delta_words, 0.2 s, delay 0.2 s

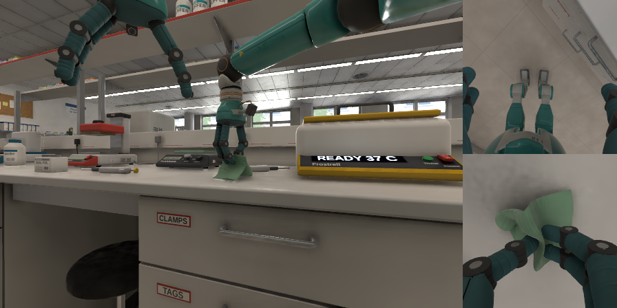R 3 13 511, 2 100 2, -72 3 -69, 2, tips 0 -10 144, 12 9 146, -12 9 145. L -138 -103 275, 0 100 0, 90 0 44, 126, tips 0 75 145, 12 -74 147, -12 -74 147. Camera 64, 0 0 100, 100 0 0

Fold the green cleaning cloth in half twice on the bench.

R right 25 up 36 away 23 tipaway 8 tipright 8 close 2t500505498i500497499m500497499 L right 0
